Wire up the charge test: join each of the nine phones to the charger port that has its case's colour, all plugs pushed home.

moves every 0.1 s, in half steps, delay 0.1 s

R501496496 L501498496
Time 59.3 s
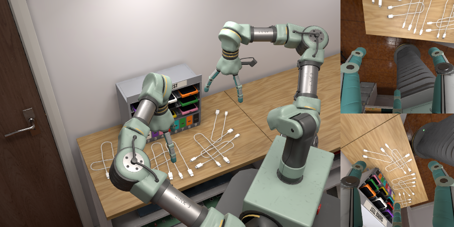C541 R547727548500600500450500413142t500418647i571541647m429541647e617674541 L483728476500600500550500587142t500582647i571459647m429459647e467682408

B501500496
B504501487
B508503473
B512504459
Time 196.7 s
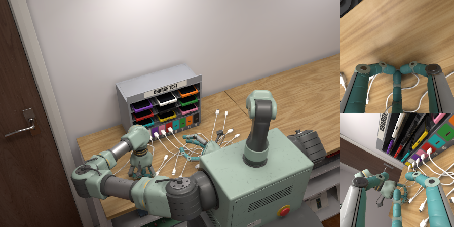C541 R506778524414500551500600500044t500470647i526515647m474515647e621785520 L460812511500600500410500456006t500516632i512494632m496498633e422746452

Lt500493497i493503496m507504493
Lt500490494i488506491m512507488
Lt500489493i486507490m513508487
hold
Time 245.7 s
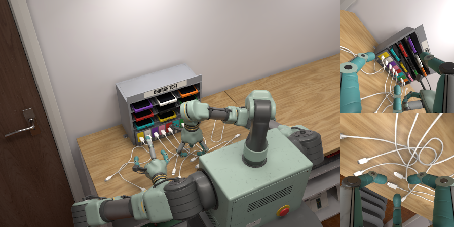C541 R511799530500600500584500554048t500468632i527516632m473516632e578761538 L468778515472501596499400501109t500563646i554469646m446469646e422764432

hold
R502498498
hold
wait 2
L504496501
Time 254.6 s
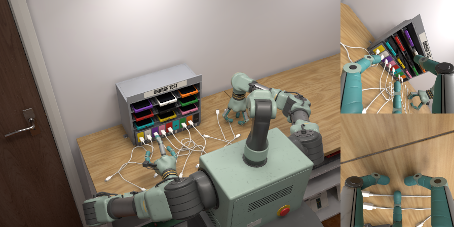C541 R568812592500600500465500406041t500470634i524515633m477514633e618751542 L479778520472503596500400503080t500549646i541477646m459476646e430772441

R500462498t500499500i502500500 L633494556493500503500t500489500i490506500m510506500e625562601
R495436493t500501499 L628492555494500501500t500488500i495503500m509505500e626550591
R484418488502502500500i500499500 L618492549494500501500t500488500i496502500m504503500e618538578
R460414472502508500500t500502499i499499500m500499500 L594494538494500501500t500495500i499500500m501501500
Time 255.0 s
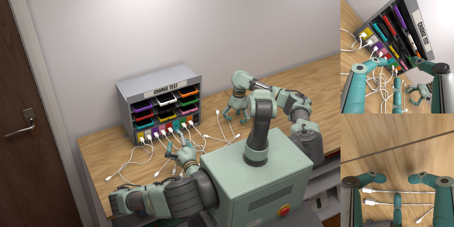C541 R568807593500600500465500406050t500466634i528517633m472517633e619749543 L500777529471506596501400507056t500540646i529483646m471483647e449783457

R436422456503516505500 L569496526t500491497i485508495m513508495
R408444438505530509500 L538496514t500497500i498501500m502501500
R389464426508544513500 Lt500492498i491505497m509505497
R378482418510554516500 Lt500481494i480512490m520512490
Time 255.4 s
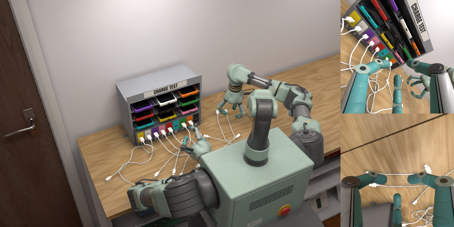C541 R558795586497600502456501410048t500468633i528516633m472516633e617742545 L513777535471509595502400509038t500531645i522487645m478488645e463787465

R375492415512558518500 Lt500499500i499501500m501500500
R378506418510552516500 Lt500505503i509495504m491495504
R388518423508542513500
R412524439505528509500
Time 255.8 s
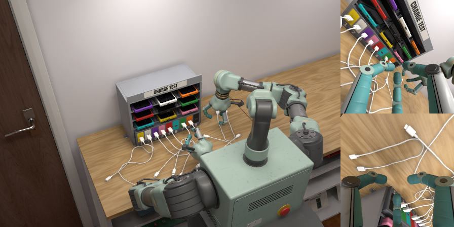C541 R541794575491599510434501425048t500468633i528516633m472516633e612742546 L513777535471509595502400510026t500525645i516490643m484491643e464787465

R436524456503516507500
R463516475
L500498498
hold
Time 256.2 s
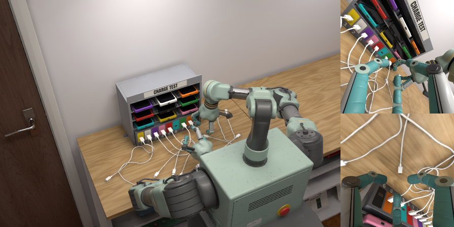C541 R529798568489598513425500434048t500468633i528516633m472516633e604745546 L513777535471509595502400510043t500530647i526485647m475486647e464787465

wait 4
L499498496
L497498495
hold
hold
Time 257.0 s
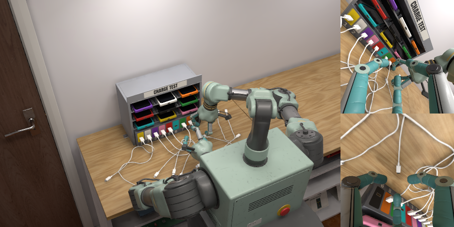C541 R528798567488598513425500434048t500468633i528516633m472516633e604746546 L513777535471509595502400510044t500530647i526485647m474485647e463787465

hold
hold
R507498495500490498500t500507500i493496500m507496500e500508498 L501498494500508498500
R516500490501476494500t500500501i498499499m501499499 L505498491502516498500
R533502484499450490500t500503498i494497497m506497497 L508498485507532497500
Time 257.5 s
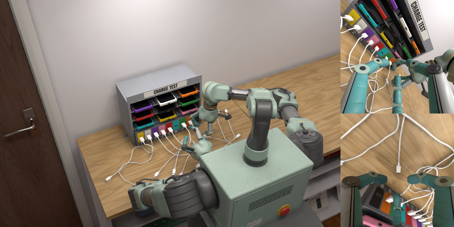C541 R528798567488598513426500433046t500469633i527515633m473515633e604746546 L513777535472509596502400510044t500530647i526485647m474485647e463786465

R548504479500426486500t500503500i495497500m505497500 L513500480508546497500
R560504474498408484500t500507500i497498501m504498501 L516502474511556495500
R567504471499398482500i497498501m503498501 L518504474509560495500e394394503
R569504471498394484500t500501500i500499500m501500500 L516502476507552495500e415406504
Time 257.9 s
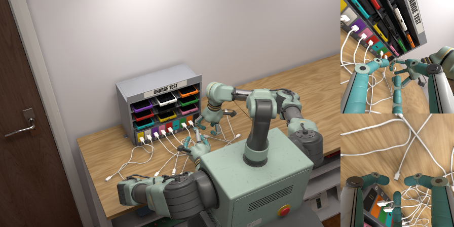C541 R535799565491599509452504413033t500474633i521512632m479512633e609747545 L516777533492505600502400505044t500530647i526485647m474485647e451778465

R571506472496390483500t500502498i494497497m506497497 L511502481505540497500e439424503
R569508471494392485500t500501500i499500500m501500500
R566506473494398487500t500502499i496498498m504498498e536516487
R554502477495418489500t500500501i502501501m498501501e530514488
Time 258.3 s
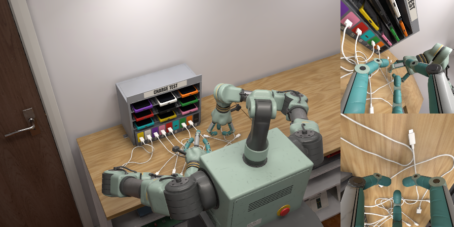C541 R547801560497600503515504401026t500478632i518510631m483510632e618749543 L518778530517501598500400501044t500530647i526485647m474485647e440765465

R539502481495438493500
R522498489499464496500t500500501
R509500493498482498500
R503498496i500500501
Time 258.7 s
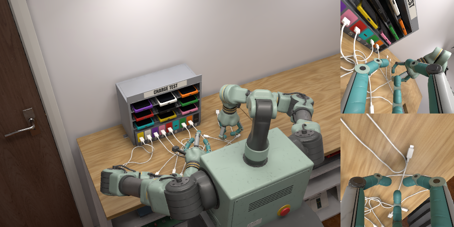C541 R553801558499600500545501411028t500478633i519511632m481511632e621750542 L519778530518501598500400502044t500530647i526485647m474485647e440765465

hold
hold
R500516498t500505500i497498500m503498500
R501536496i496497500m504498501
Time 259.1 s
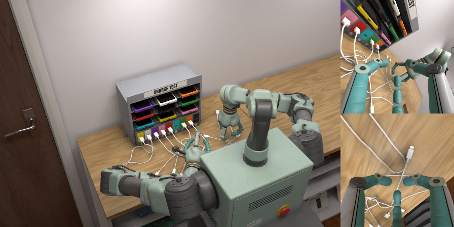C541 R553802557500600500548500412028t500478633i519511633m481511632e622750542 L518778530518501598500400501044t500530647i526485647m474485647e440765465

R501548496i496497500m504498500
R499548496t500501499i498499499m502499499
R499538496t500504497i494497496m506496496
R499530496t500500499i497499499m502498499
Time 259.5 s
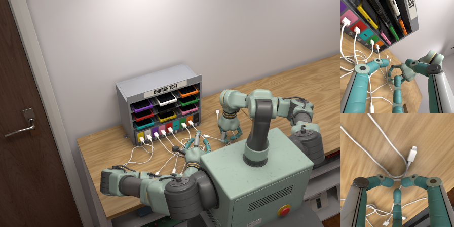C541 R554809557500600500548500412019t500483632i515508632m485509632e621754540 L518778530518501598500400501044t500530647i526485647m474485647e440765465

R500518498500500500500t500503498i494497497m506496497
R500510498t500498502i502501502m498501502
hold
Rt500499502i504502504
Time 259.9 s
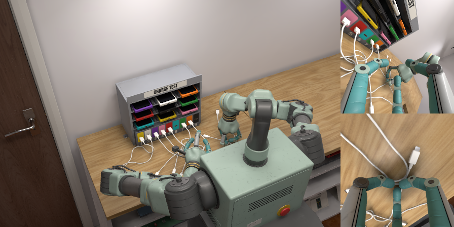C541 R553812557500600500548500412013t500484632i511507630m487507631e621757539 L519778530518501598500400501044t500530647i526485647m474485647e440765465

Rt500499501i505502504
R500502498
Ri505503504
Ri506503504
Rt500503501i500500503m503498500
Rt500504500i498499502m504498500
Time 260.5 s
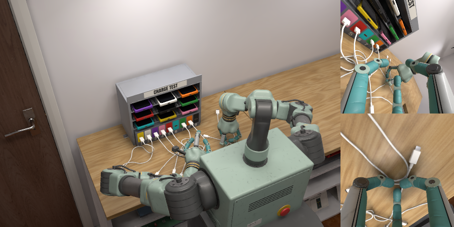C541 R553812557500600500548500412014t500485632i512507631m486508632e621757539 L518778530518501598500400501044t500530647i526485647m474485647e440765465

Rt500504501i498498502
Rt500505500i497498501m504498500
Ri502500501m504498500
Rt500505500m504498500
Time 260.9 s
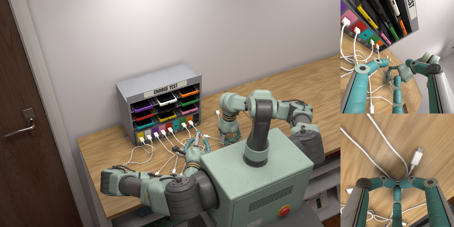C541 R553812557500600500548500412007t500489633i510507632m491505633e621757539 L519778530518501598500400501044t500530647i526485647m474485647e440765465

Rt500505500m504498500
Rt500501500m504498500
Rt500499500m504497500
Rm505497500
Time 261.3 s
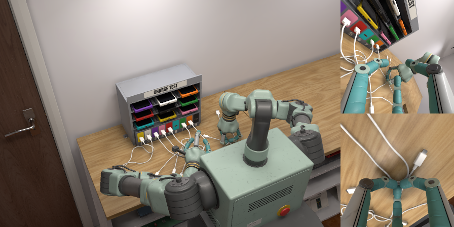C541 R553812557500600500548500412004t500492633i511508631m494504633e621757539 L518778530518501598500400501044t500530647i526485647m474485647e440765465

hold
Rm501500499
Rt500505497i495497498m506497495
Rt500509494i490494494m511494490
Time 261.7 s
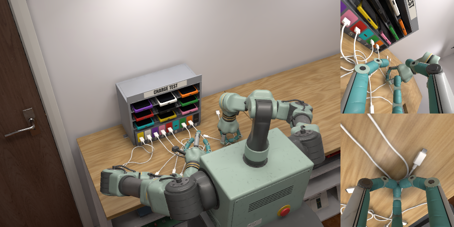C541 R553812557500600500548500412003t500490633i512507631m496502633e621757539 L518778530518501598500400501044t500530647i526485647m474485647e440765465

Rt500511493i487492491m514492487
Rt500510493
hold
hold
